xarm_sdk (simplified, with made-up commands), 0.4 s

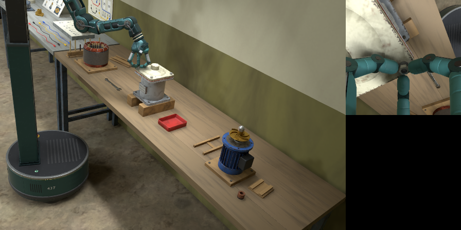R 491 -284 230, 1 0 -100, -74 68 -1, 17, tips 0 -17 136, 15 8 136, -14 8 136. Base. Camera -3 -1971 986, 35 79 -51, 94 -33 13
arm.set_servo_cartesian([490.5, -284.0, 230.4, -179.6, 0.1, -132.6])
arm.set_gripper_position(98)
arm.move_thumb(0.0, -17.0, 136.3)
arm.move_index(14.5, 8.4, 136.3)
arm.move_middle(-14.4, 8.3, 136.4)
base.move(0.0, 0.0, 0.0)

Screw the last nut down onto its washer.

arm.set_servo_cartesian([488.8, -284.1, 230.3, -179.6, 0.1, -145.4])
arm.set_gripper_position(39)
arm.move_thumb(0.0, -12.0, 136.3)
arm.move_index(10.5, 6.4, 136.3)
arm.move_middle(-9.9, 5.0, 136.6)
base.move(0.2, 0.0, 0.0)
